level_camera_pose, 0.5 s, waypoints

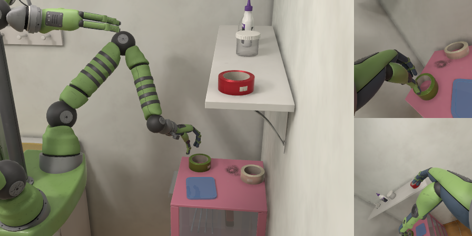R -218 261 1141, 47 34 81, 87 -4 -49, 118, tips 15 -28 141, 23 110 144, 6 110 144. L 56 957 1731, 28 93 23, -73 36 -58, 36, tips 15 -15 147, 23 -66 144, 6 -67 144. Camera 1955, 0 42 91, 100 1 0
R446565535547534581587496451118t500500500i500500500m500500500 L514739683528593523427536442036t500500500i500500500m500500500

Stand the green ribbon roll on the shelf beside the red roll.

L515761683528593523427536442036
